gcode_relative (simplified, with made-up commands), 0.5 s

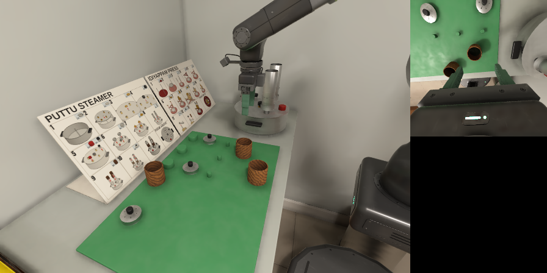R 530 1 200, 0 -1 -100, 22 -97 1, 75. Base. Camera 254 604 468, 53 -68 -50, -80 -59 -4

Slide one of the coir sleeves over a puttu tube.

G91 G1 X-0.3 Y14.0 Z-84.5
